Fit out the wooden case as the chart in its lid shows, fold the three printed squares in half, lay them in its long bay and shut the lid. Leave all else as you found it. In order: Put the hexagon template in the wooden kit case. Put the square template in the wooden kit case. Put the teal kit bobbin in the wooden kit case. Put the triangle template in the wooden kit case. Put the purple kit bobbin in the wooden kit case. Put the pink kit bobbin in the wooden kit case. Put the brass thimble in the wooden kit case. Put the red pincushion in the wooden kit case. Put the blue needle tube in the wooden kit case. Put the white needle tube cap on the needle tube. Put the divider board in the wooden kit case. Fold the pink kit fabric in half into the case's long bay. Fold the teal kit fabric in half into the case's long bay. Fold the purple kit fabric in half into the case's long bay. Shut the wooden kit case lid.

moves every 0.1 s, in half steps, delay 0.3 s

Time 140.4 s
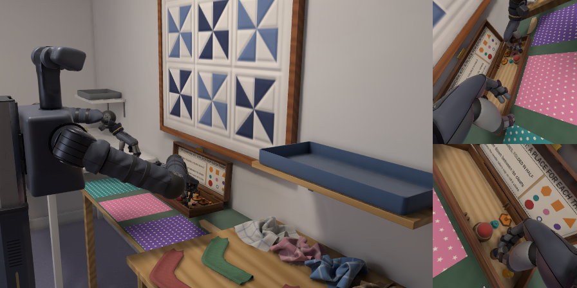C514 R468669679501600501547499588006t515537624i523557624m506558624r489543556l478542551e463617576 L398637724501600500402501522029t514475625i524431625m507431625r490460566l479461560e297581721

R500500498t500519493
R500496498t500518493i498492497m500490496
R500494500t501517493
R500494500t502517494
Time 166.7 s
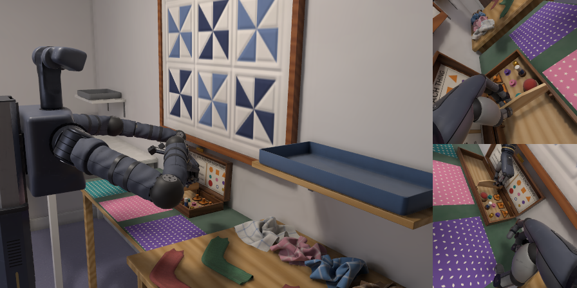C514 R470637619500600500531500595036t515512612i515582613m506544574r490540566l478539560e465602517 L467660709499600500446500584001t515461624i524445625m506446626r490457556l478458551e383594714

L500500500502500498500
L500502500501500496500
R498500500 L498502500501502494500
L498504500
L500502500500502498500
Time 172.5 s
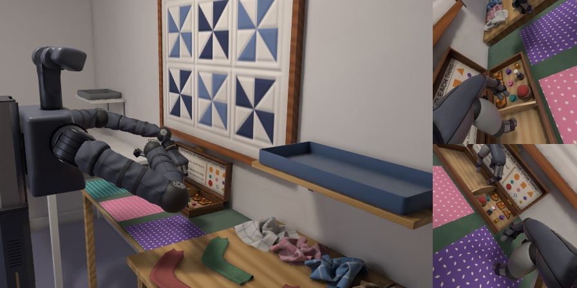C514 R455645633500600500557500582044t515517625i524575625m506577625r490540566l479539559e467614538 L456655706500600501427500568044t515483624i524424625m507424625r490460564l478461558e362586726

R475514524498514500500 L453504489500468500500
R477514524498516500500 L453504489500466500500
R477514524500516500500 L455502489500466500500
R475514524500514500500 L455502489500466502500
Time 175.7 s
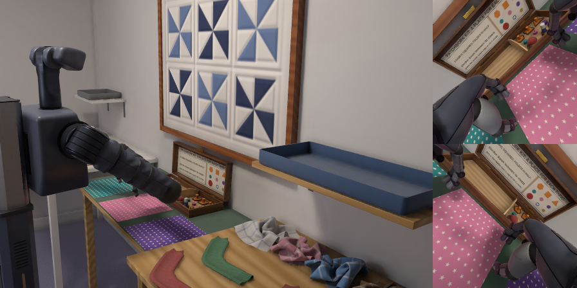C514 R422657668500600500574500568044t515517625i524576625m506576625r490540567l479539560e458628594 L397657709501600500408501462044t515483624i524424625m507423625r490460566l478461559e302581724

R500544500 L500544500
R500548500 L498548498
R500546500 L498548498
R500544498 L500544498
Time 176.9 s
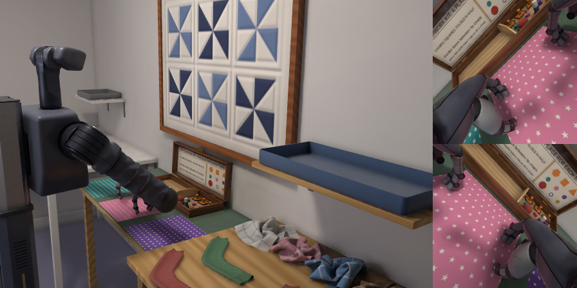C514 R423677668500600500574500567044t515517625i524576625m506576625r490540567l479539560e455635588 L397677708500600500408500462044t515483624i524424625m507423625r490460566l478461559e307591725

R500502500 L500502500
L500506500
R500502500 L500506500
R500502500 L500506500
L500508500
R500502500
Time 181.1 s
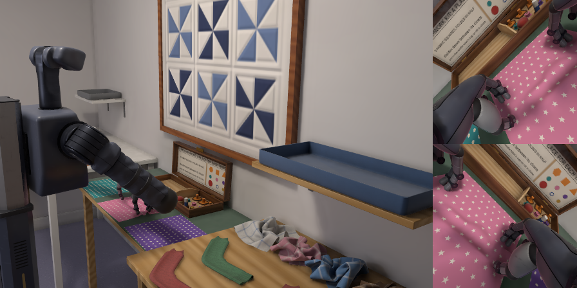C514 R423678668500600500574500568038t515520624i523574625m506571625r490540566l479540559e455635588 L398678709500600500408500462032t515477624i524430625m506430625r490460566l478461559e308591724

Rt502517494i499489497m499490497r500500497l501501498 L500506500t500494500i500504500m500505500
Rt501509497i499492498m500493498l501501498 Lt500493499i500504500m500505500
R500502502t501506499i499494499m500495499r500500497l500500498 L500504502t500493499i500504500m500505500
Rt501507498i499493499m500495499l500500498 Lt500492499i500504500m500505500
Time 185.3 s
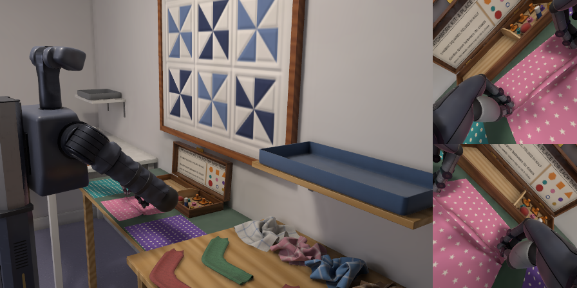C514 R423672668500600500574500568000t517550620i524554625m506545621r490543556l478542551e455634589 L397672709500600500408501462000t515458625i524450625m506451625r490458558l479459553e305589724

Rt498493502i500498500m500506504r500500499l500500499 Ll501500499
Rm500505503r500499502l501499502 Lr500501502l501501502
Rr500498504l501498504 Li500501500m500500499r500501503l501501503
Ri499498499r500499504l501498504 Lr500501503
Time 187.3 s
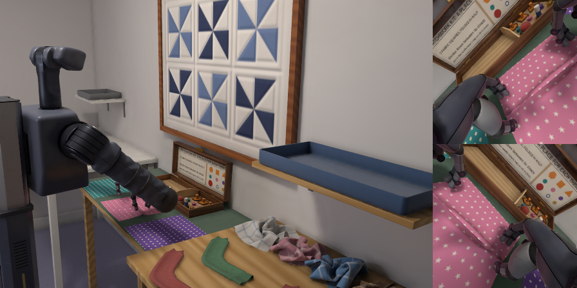C514 R422673667499600500574500567040t515519624i524574626m505574626r490541565l478540558e455635588 L397672709500600500408500462050t515485624i524421625m506420626r490460566l478460559e305589724

R496500497l501499501
R497500495 L498500500500500502500
R495500495 L498500500
L498502500
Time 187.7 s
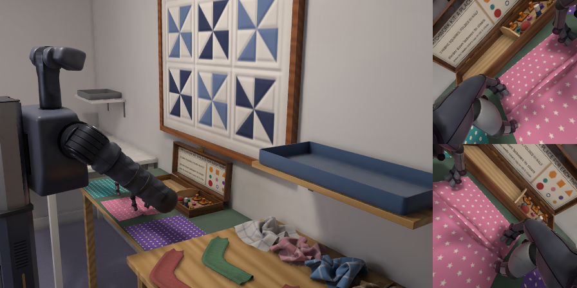C514 R421673666499600499574501567039t515520624i524574626m506574626r490540566l478540559e455635588 L396673709500600500408500462051t515486624i524420625m506420626r490460566l479461560e305589724

R498504498500500502500 L498504500
R500508500 L500508500
R500510500 L500508500
R500510500 L500508500
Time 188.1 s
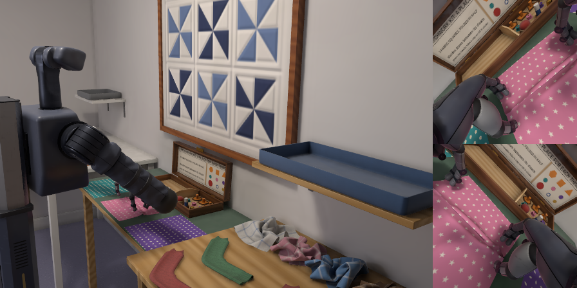C514 R420673665499600499574501567039t515520624i524574626m506574626r490540566l479539559e455635588 L396673709499600500408499462051t515486624i524420625m506420626r490460566l479461560e305589724

R500508500 L500508500
R500508500 L500508498
R500510498 L500508498
R500508498 L500508500
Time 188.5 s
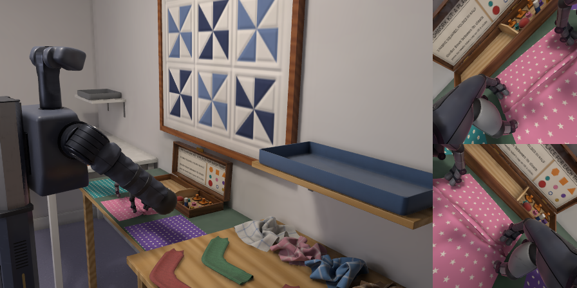C514 R420675665499600499574502567039t515520624i524574626m506574626r490540566l479539559e454636587 L396675709499600500408499462051t515486624i524420625m506420626r490460566l479461560e305590724

R500504500 L500506500
hold
hold
hold
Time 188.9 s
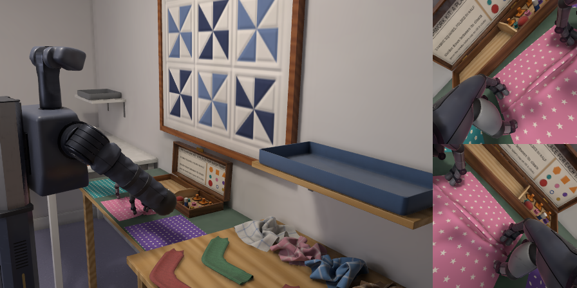C514 R420677665499600499574502567039t515520624i524574626m506574626r490540566l479539559e454637587 L396677709499600500408499462051t515486624i524420625m506420626r490460566l479461560e306591724

R500502500 L500500500
R500504500 L500504500
L500506500
R500502498 L500506500
R500504498 L500508500
R500504500 L498510500
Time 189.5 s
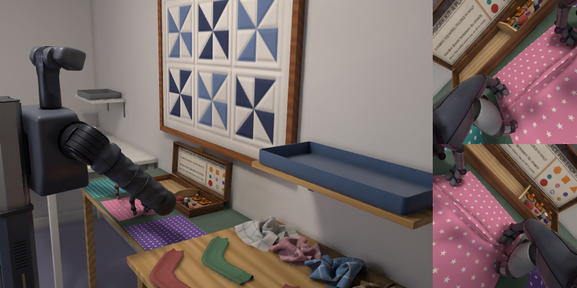C514 R420677665499600499574502567039t515520624i524574626m506574626r490540566l479539559e454637587 L396677709499600500408499462051t515486624i524420625m506420626r490460566l479461560e306591724

hold
R500506500 L498508500
Ri500499500
R500506500t500501500i500498500m500499500 Lt500499500i499500501m500500501
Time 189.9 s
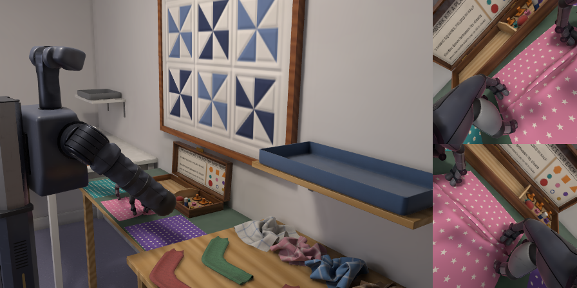C514 R420677665499600499574501567039t515520624i524574626m506574626r490540566l479539559e454637586 L396678709500600500408500462050t515486624i524421625m506421625r490460566l479461560e306592724

R498506500t500505500i500494500m500495500 L496510497t500495500i500505500m500504500
R494506497m500495500 L494510497m500505500
R493506497t500505500i500493500m500495500 L493510495t500495500i500505500
R491506496t500504500i500498499m500495500 L491510494i500505500m500505500
R491506496t500504500m500495500 L491510494t500496500i500505500m500505500
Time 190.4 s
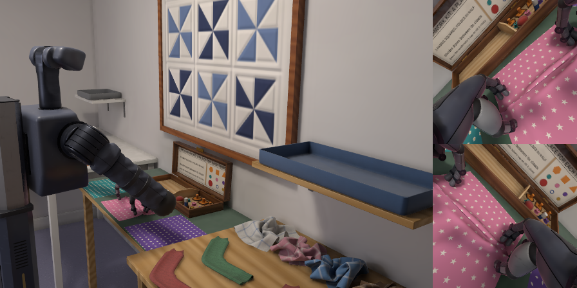C514 R420677665499600500574501567034t515523624i524573626m506571625r490540566l479539559e454637586 L396678709500600501408500462047t515484624i524422625m506422625r490460566l479461560e306592724

R491506496t500504500m500495500 L489510492t500496500i500501500m500505500
R491506496t500504500m500495500 L489510492t501496500m500505500
R491506496t500504500m500495500 L489508492t501496500m500505500
R491506496t500504500i500501500m500495500 L491508492t501496500i500501500m500505500
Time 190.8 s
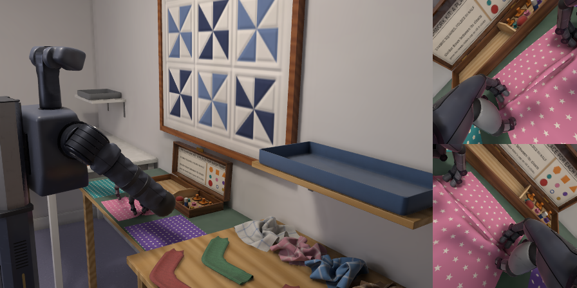C514 R419678665499600500574501567025t515528624i524571625m506566625r490540566l479539559e453637587 L395678708500600500408500462040t514480624i524423626m506429625r490460566l479461560e305592724

R491506494t501504500m500495500 L491510494t501496500i500501500m500505500
R491508494t501504500m500495500 L491510492t501496500i500500499m500505500
R491508496t501503500m500495500 L491510492t501496500m500505500
R489506496t501503500m500501500 L491508492t501497500i501500500m500505500
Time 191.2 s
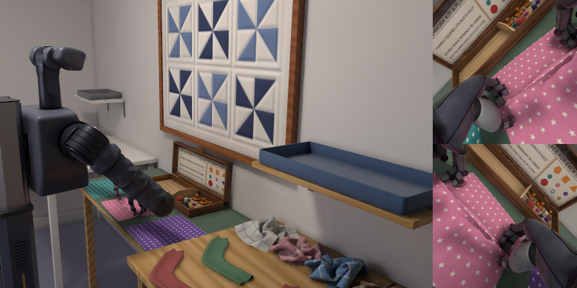C514 R417678664499600500574501567018t514534624i524571625m506561625r490540566l479539559e452638587 L394678707500600500408500461033t514475624i524419626m506435625r490460566l479461560e304592724

R489508496t500503500m500502500 L491510494t502497500i500499500m500505500
R491508496t500503500 L491510494t501497500m500505500
Rt500503500i500501500 L491510492i500499500m501500500
Rt500503500 L491510492t501498500m500498500
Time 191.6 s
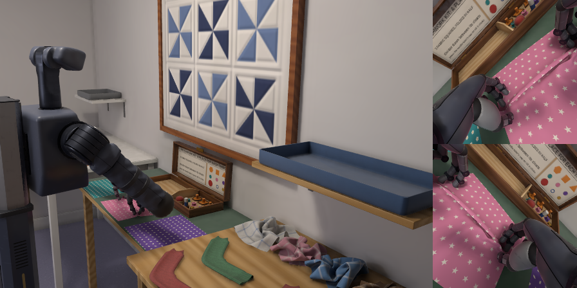C514 R416678664499600500574501567012t515538624i524572625m506558625r490540566l479539559e452638587 L393678706499600500408500462026t514470624i524419625m506440625r490460566l479461560e303592723

L491512492t501498500m500498500
Rt501504500i500501500 L491510492t501499501
Rt501504500 L492510490t501499501
Rt501504500 L491510492t501499501
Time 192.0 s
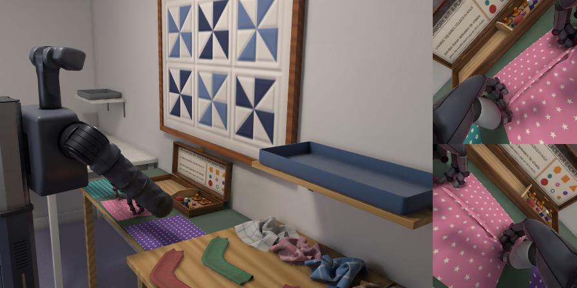C514 R415678663499600500574501567011t514541624i523573625m506560625r490540566l479539559e451639587 L392678706500600501408500462022t514466624i524418625m506441625r490460566l479461560e303592723

R500506500t501504500 Lt502499501
Lt502499500
Rt502505498i500497500m500497499r500500499l500500499 Lt502498500
R502508500t503512495i500493499m500492497r500500497l500500497
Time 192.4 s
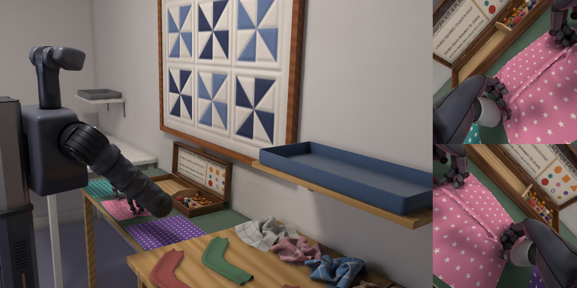C514 R415678663499600499574501567009t514544625i523574625m506560625r490540566l479539559e451639587 L391678705500600501408500462019t513462624i524417625m506439625r490460566l479461560e302592723

Rt503516494i500491499m499491497
Rt502514495r500500497l501501497
R500506500r500500497
Rr500500497l501501498
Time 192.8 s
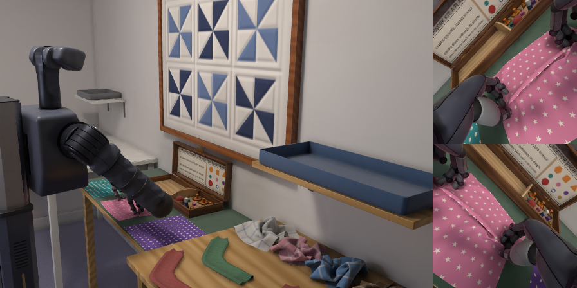C514 R415678663499600500574501567003t515547624i523571625m507559625r490540564l479539557e451639587 L391678705500600501408500462017t513460624i524417625m506439625r490460566l479461560e302592723

Rr500500497l500500498 Lt502501500m500499500
Rr500500497l500500498 Lt502497499i500504500m500502499r500500499l500500499
Rl500500498 Lt502492497i500506500m500505498r500500497l500500498
Rr500501498l500501498 Lt503488496i499508500m500506498l501500497
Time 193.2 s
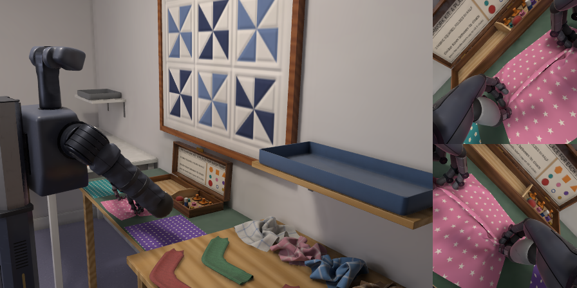C514 R415678664499600500574501568000t517552623i523566624m506558625r490540561l479540555e451639587 L391678705499600500408500462017t513460624i524417625m506439625r490460566l479461560e302592723

Lt502491497r500500497
Rr499501498l500501499 L496510499t501496498r500500497l501499497
Rr499501499l500501499 Lt500497499i500507500m500503499r500500497
Rt499513494i499497499m500491496 Lt500494497i500509499m499505498r500500497l500500498
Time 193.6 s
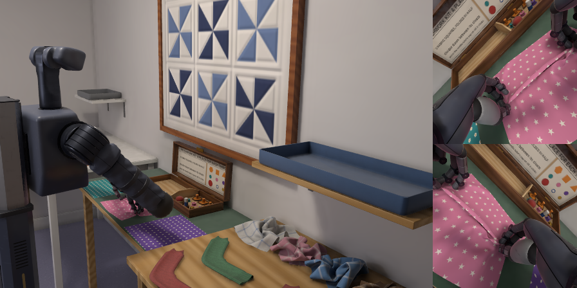C514 R415678664499600500574501568000t518552623i523566624m506558625r490541558l479541552e451639587 L391678705500600500408500462006t516452621i523418625m506444623r490460563l479461557e302593723

R500504498t500514494m500490496r500502499 L494508499t501493497i500510499r500500497l500500498
Lt501492497m500505498l500500498
Rt500515493i499495499m500489496 Lr500499498l500499498
R500502498 Li499506499m500504498
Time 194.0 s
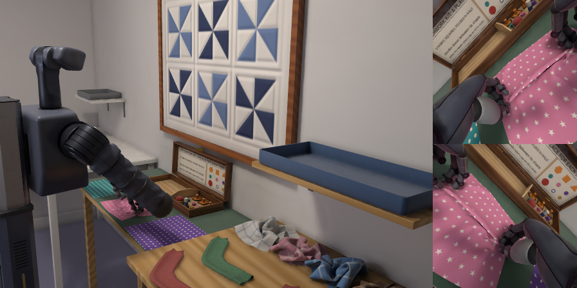C514 R415678664499600500574501567000t518552623i523566624m506558625r490542557l478542551e451639587 L391678705500600500408501462002t517450620i524421625m506445623r490460560l479461554e302593723

L496506499t499496498i499507499m499505498l500499499
Lt499496498r499499499l500499499
Rm499488496 Li500505500m500504499
Lt499497499r500499499l500499499
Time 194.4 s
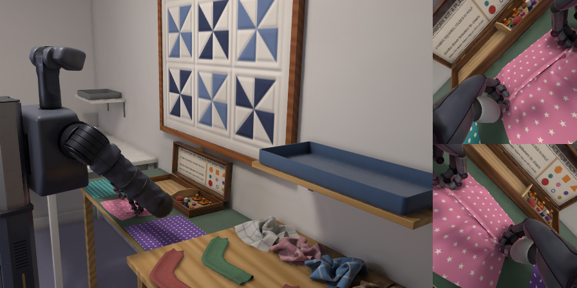C514 R415678663499600499574501567000t518552623i523566624m507558625r490543556l478542551e451639587 L391678705500600500408500462000t518446619i523425624m506446623r491459558l479460552e302593723

Rt499516493 Lt499497499m500503499r500498499
Ri500494499m499489495 Lt499496499i500504500
Lm500504499
Li500505500
Rm500489495 Lt499496498
Li499505499m500504498
R500502498 L494506497t499496498i499505499
R498500500 L496504497
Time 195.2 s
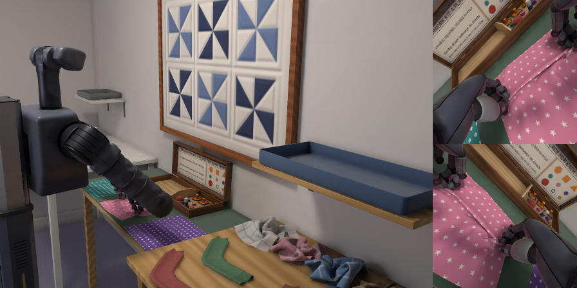C514 R415678664499600499574501567000t518553623i524566625m506556626r490543556l478542551e451639587 L391678705500600500408500462000t518442618i523430625m506450622r490457556l478458551e302592723

R498498500 L496502499
R500496500 L498500500
L498498500
R500494500 L498494500
R500492500 L500492500t499495498
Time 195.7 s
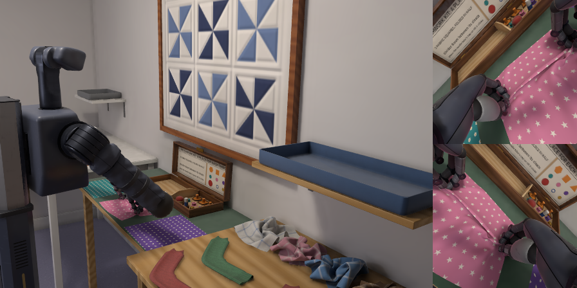C514 R415677663499600499574502567000t518552623i524566625m506556626r490543556l478542551e451639587 L391678704499600500408499462000t519442618i523432624m506451622r490457556l478458551e302592723

R500490500 L500490500
R500488500 L500488498
R500486500 L500484500t497514506i501498501m500496503r500502505l501502504
R500488500 L502488500t496511506i501501501m500500503r500503510l501503509
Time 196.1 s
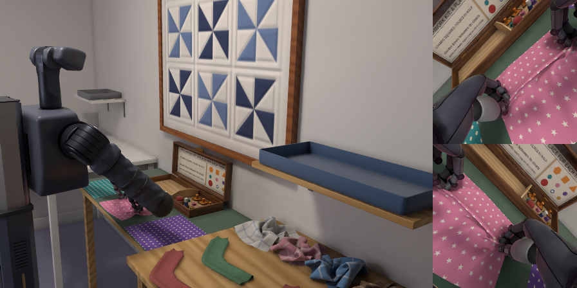C514 R415676663499600499574502567000t518552623i524566625m506556626r490543556l478542551e451639588 L390677705499600500408499462000t518442619i523432624m506451622r490457556l478458551e301592723

Lt497513505i501502501m500499503
Li500504500
Li500505500
Li500505500
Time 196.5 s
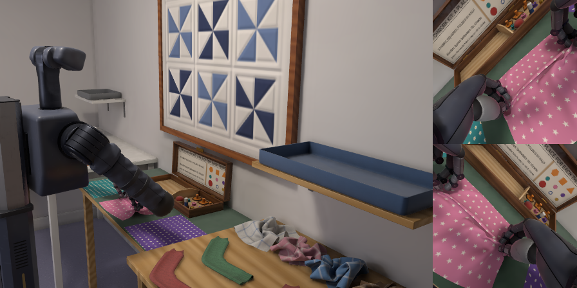C514 R415673663499600499574502567000t518552623i524566625m506556626r490543556l478542551e452638588 L390674705499600500408499461000t518449623i523431625m506450624r490459561l479460555e300591723

Li500505500
Lt497506501i500501500m500499500
Lt497516503i499488503m500504494
Lt497531504i497472502m499511476
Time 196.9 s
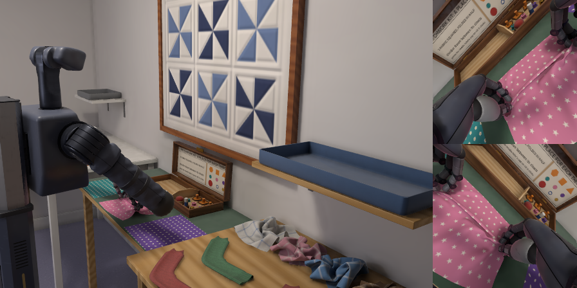C514 R415673663499600499574502567000t518552623i524566625m506556626r490543556l478542551e452638588 L391674704499600500408499462000t518452624i524436625m506452625r490460566l479461559e301591723

Lt497545501i495464499m500507461
Lt500540498i493470496m500500463
Lt500528496i494482496m501494477
Lt500515497m501496491
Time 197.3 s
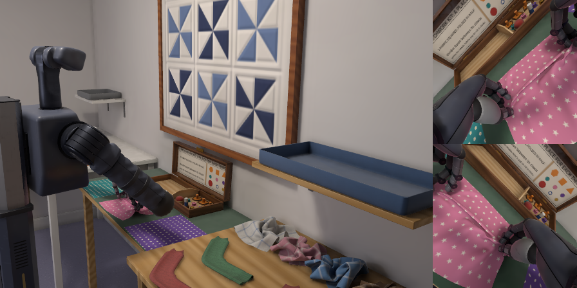C514 R415673663499600499574502567000t518552623i524566625m506556626r490543556l478542551e452638588 L391674704499600500408499462011t516468627i523425628m505458615r490460566l479461559e301591723

Lt500507498m501498496
hold
Lt500490501i500508501
Lt500488501i500512501
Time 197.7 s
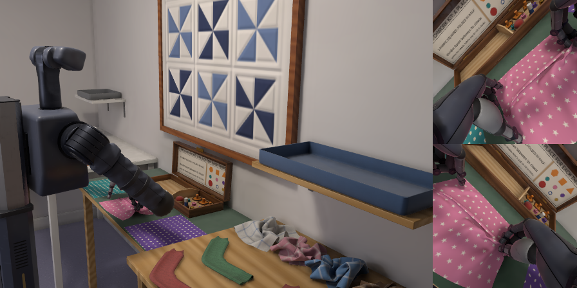C514 R415673663499600499574502567000t518552623i524566625m506556626r490543556l478542551e452638588 L391674704499600500408499462068t515509624i515395624m506457576r490460566l479461559e301591723

Lt500487500i500511500
Lt500489500i500507499
Lt500487500i500509499
Lt500486500i500512500
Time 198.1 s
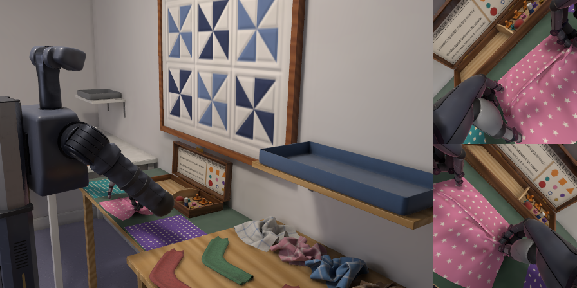C514 R415673663499600499574502567000t518552623i524566625m506556626r490543556l478542551e452638588 L391674704499600500408499462062t515506624i515402626m506456574r490460566l479461559e301591723

L502502498t500488500i500512500
Lt500490500i500512500
Lt500491500i500511500
Lt500501500i500503500
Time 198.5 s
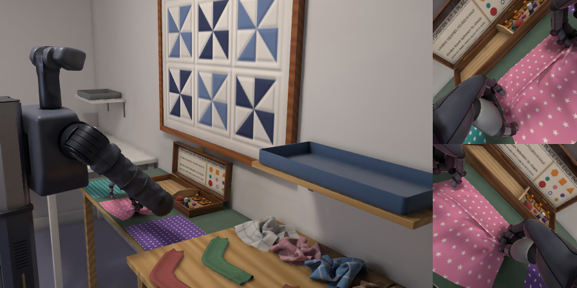C514 R415673663499600499574502567000t518552623i524566625m506556626r490543556l478542551e452638588 L391674704499600500408499462039t515490624i515415625m506456574r490460566l479461559e301591723

L500500500500500498500t501495499i501507499m500500498r500500498l500500499
Lt500501500i500501500m499500500r500500501l500499500
Lt500495499i500505499m500500499r500499500
Lt499499500i499500500m500500501r500500501l500500501
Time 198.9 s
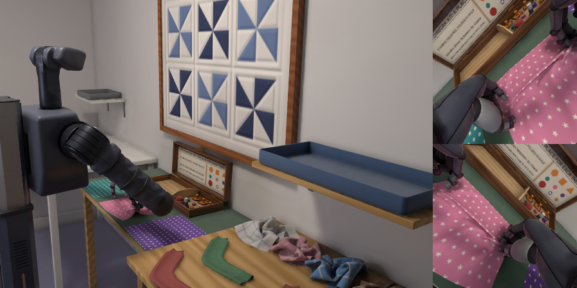C514 R415673663499600499574502567000t518552623i524566625m506556626r490543556l478542551e452638588 L391674704499600500408499462020t515477624i515429625m506456574r490460566l479461559e301591723

Lt500497500i500503500
L500502498t501493499i501507499m500500498r500500498l500500498
Lt500499500i500501500m500500501r500500499l501500500
Lt500502501i499497501m500500501r500500501
